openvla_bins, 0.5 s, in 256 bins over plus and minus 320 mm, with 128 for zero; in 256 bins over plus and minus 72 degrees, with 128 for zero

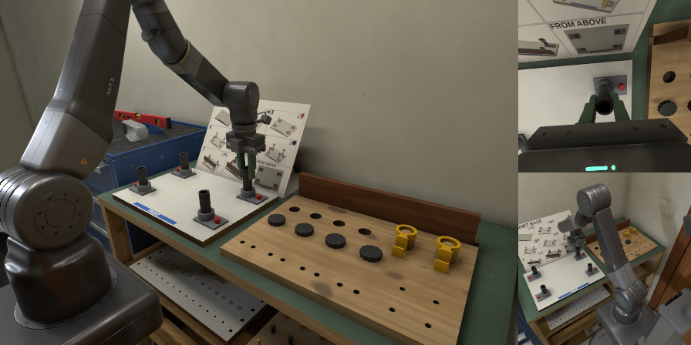R -35 3 926, 4 92 38, 77 22 -60, 27. Base. Camera 443, -4 -93 -37

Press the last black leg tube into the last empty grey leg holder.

128 138 132 128 128 128 0 128 128 128
